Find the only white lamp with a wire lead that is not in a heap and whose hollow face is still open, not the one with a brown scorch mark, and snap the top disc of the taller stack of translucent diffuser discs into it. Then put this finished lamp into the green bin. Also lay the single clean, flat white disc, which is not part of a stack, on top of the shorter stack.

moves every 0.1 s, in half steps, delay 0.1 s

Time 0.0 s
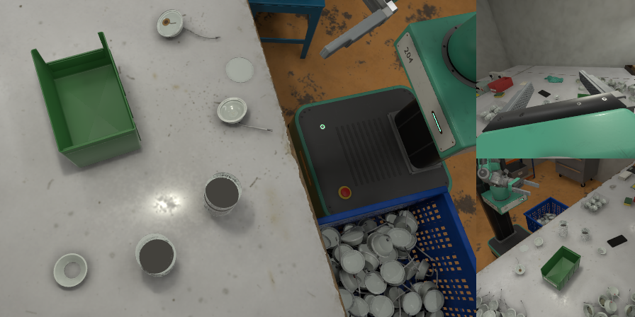C572 R527614334420507440439486578110e650563362

hold
R495508489503500497500
R487520473506500493500
R476536454511498485500
R470550439516496476500
R468556433522496469500
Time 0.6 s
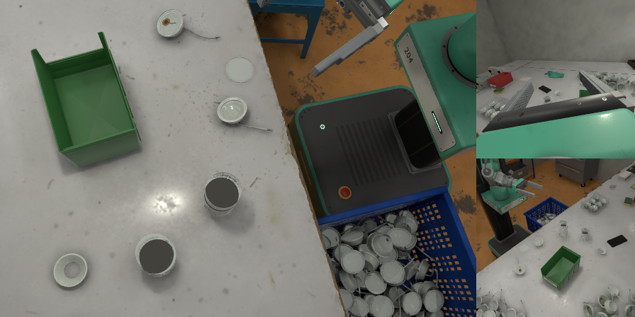C572 R523619328422516439438487577110e650563364

R469558435524498468500
R472556442526498468500
R476556447525496466500
R477556451525496466500
R480556452525498466500
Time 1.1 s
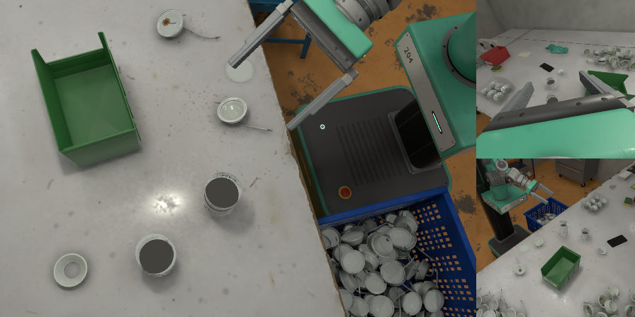C572 R516634312433548443431490572110e644561366

R481558454526498468500
R481558456524496468500
R481564456523496467500
R482570458523496467500
R484578457524496468500
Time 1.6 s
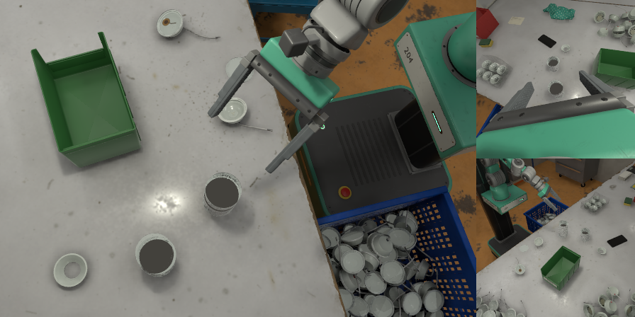C572 R511649301453576455427496568110e626562362

R486588460523496471500
R487588469517498478500
R490576480508498488500
R496550491503500497500
R498526496
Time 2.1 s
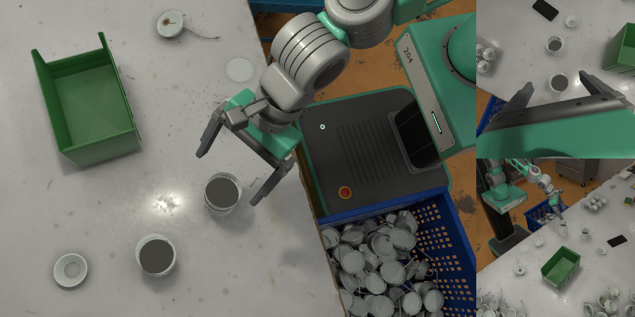C572 R508669293470589466425500566110e606571352

R499512498
R500506500
R500504500
hold
hold
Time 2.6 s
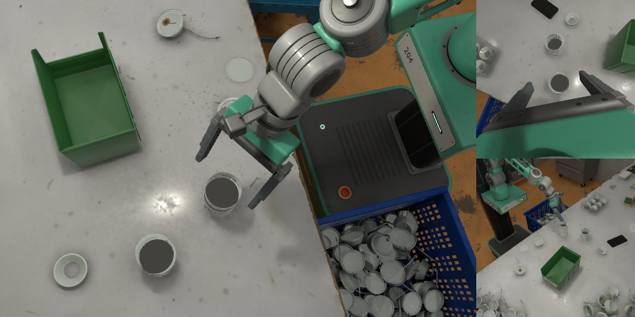C572 R508672292470589466425500566110e605572351

R500500500500500500460
R499508498500500500460
R497518497500500500460
R494524496500500500460
R494524496500500500461
R496524495
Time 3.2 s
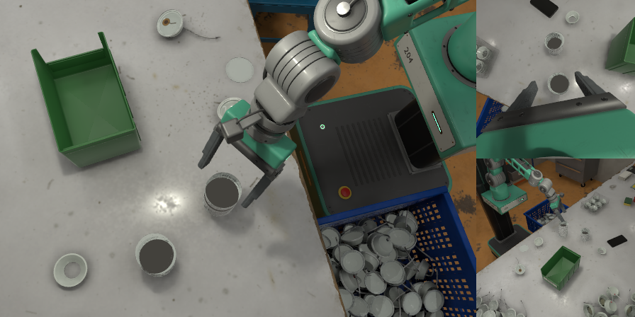C572 R507676292470589466425500566086e603573350

R497524497
R497526497
R495526498
R497524497
R497524499
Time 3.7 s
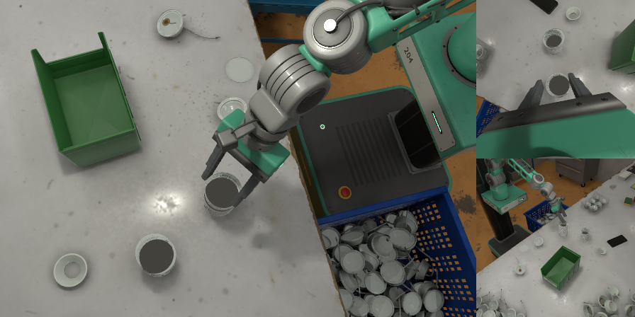C572 R506682291470589466425500566061e600576349

R497524499
R497524499
R499524498
R500524500
R500520500
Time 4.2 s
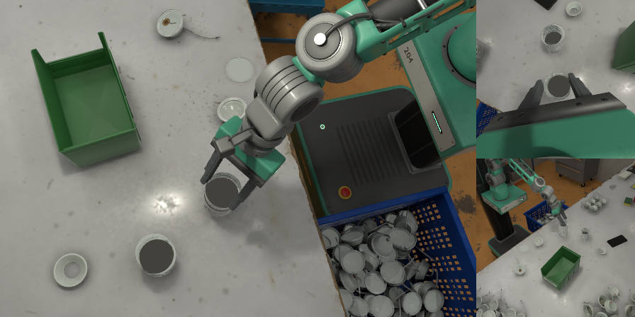C572 R506688291470589466425500566061e598578348

R500514500
R500508500
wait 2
R501500502
R501494502
R500494500
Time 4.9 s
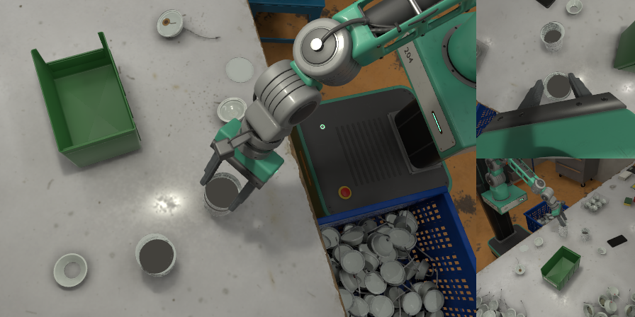C572 R506690291470589466425500566061e597579347

R500496500500500500519
hold
hold
R500500500
hold
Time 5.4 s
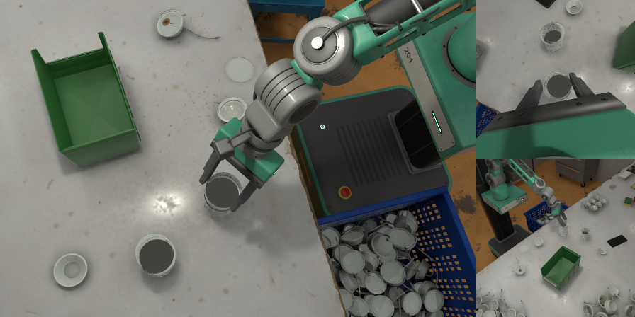C572 R506690291470589466425500566070e597579347

hold
hold
R500504500
R500508500
hold
hold
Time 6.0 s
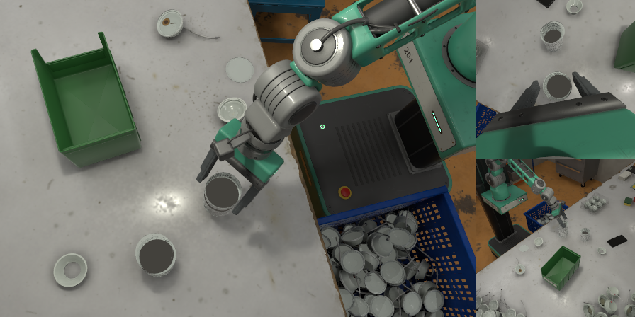C572 R506691291470589466425500566080e597579347

hold
R500500500500500500494
hold
hold
hold
R500500500500500500494
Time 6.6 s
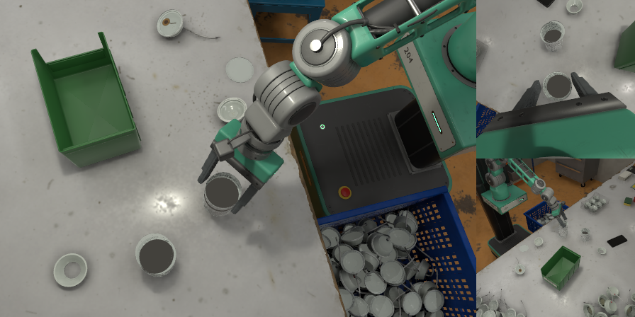C572 R506691290470589466425500566074e596579347

hold
R500500500500500500494
hold
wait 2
R499486509
R497472525
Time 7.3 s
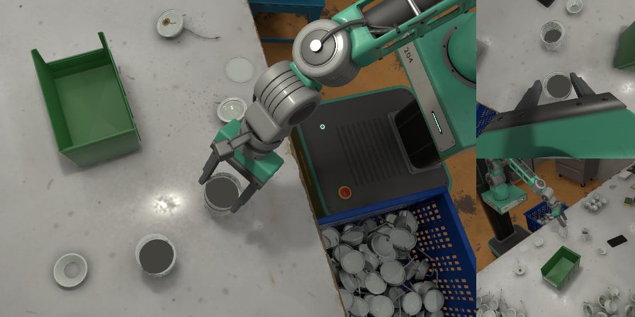C572 R506691291470589466425500566069e596579347

R498474557498502496500
R499490585495506489500
R498504605491512484500
R499514611490514482500
R501524610490516480500
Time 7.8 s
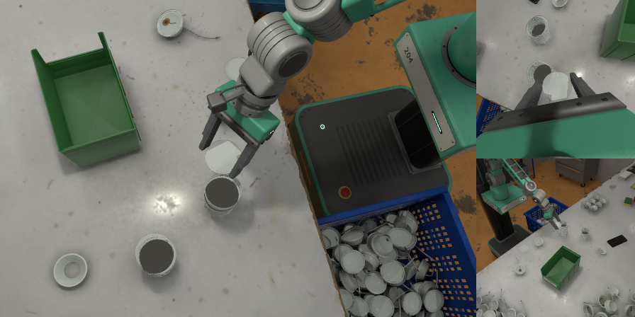C572 R505687309474590464429508570068e597577355

R502532610489516479500
R503540607489518479500
R506546602491516478500
R510558591492514480500
R510564580494512485500
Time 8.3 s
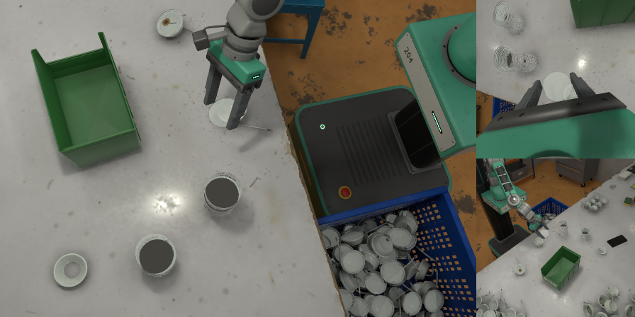C572 R506697336486590459443526578068e590581368

R512564554494508492500
R512556530498504496500
R509538511
R505520502
R504508498
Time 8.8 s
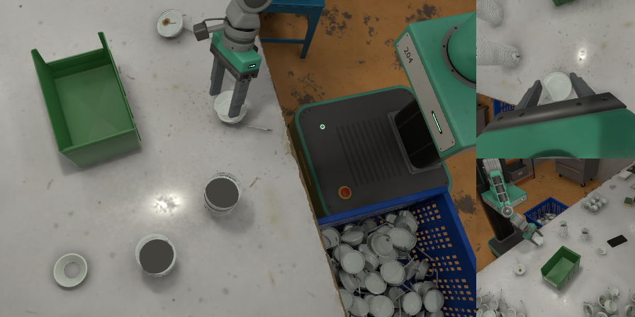C572 R509710346489589457449532580069e584589375

R502506499
hold
R500500500
hold
hold
R504512498498500501500
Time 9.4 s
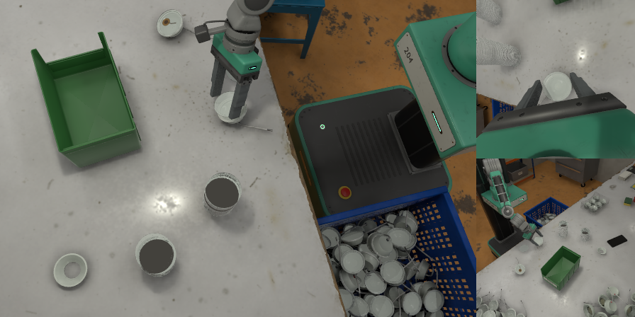C572 R509711345489590457449532580069e584589375

R506522498
R507524497
R504518498
R504514498
R504510498
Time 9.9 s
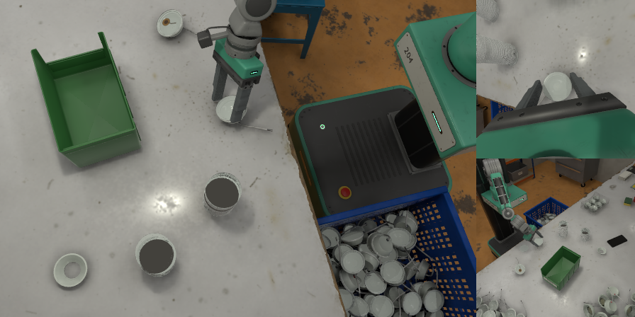C572 R510715345488589456449532579069e583591375

hold
hold
hold
R499502498498500501490
R500500500498500501510
hold
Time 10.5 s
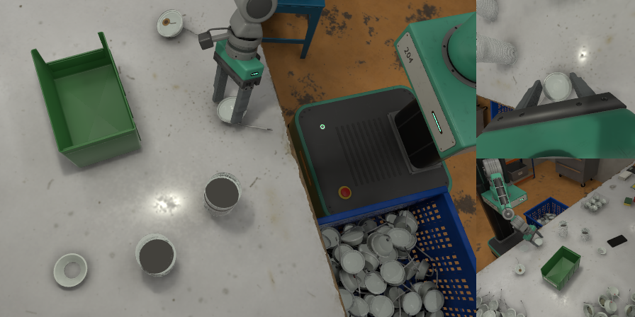C572 R511716345488589456448533579068e583591375

hold
hold
R498498501501500497500
R496492502502500495500
R497486503505496491460
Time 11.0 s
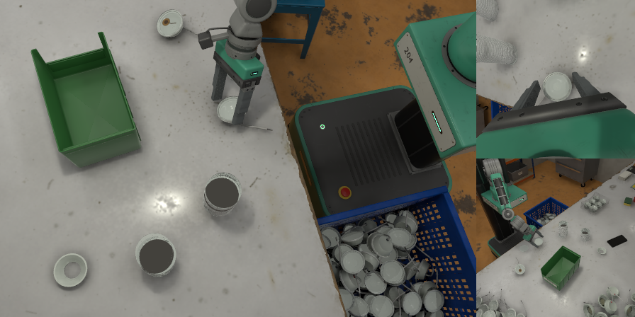C572 R510716345489589456449533579078e583591375

R500488504511492485460
R504494505516490476460
R509500505520488470500
R509500505521486467500
R507500506520488470460
